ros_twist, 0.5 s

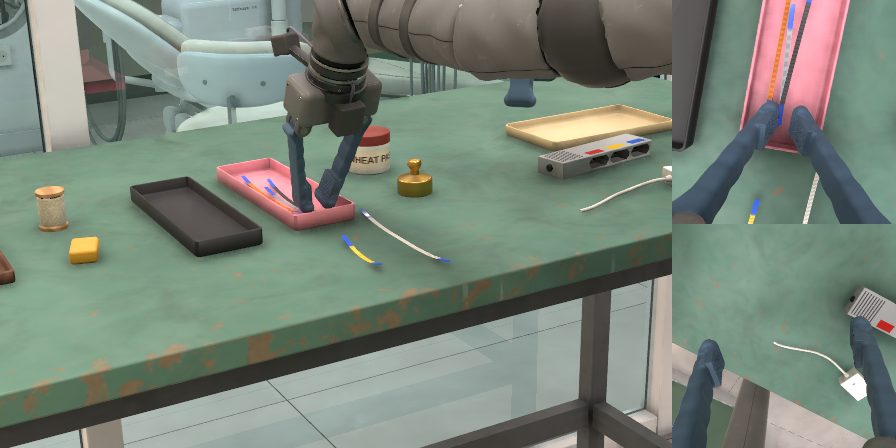R 543 -188 144, 0 0 -100, 9 -100 0, 124. L 759 -44 29, 30 -21 -93, -58 -82 0, 12. Camera 205 1074 429, 40 -85 -33, -91 -42 -4

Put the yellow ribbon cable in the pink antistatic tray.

right_twist: {linear: {x: 0.000, y: 0.000, z: 0.000}, angular: {x: 0.00, y: 0.00, z: 0.00}}
right_gripper: {position: 0.124}
left_twist: {linear: {x: -0.042, y: 0.039, z: 0.070}, angular: {x: 0.06, y: 0.07, z: -0.03}}
left_gripper: {position: 0.025}
